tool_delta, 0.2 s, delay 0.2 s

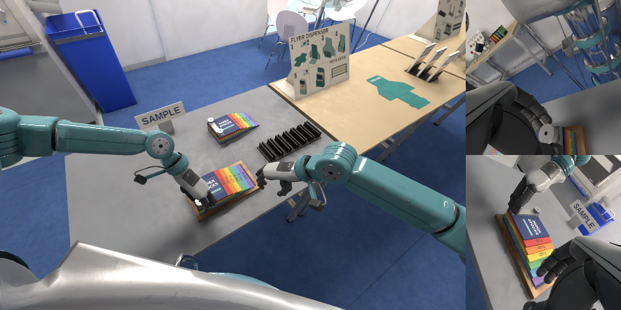R 116 520 271, 0 100 0, -86 0 52, 39, tips 15 20 124, 21 74 126, 4 74 125. L -104 556 246, -1 100 0, -87 -1 50, 29, tips 16 -24 125, 21 -68 125, 4 -68 125. Base. Camera 638, 0 79 61, 100 0 0

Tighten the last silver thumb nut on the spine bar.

R500500500500500500501t500500500m500501500 L500497499501500428501t500499500i500498500m500499500 B500500500
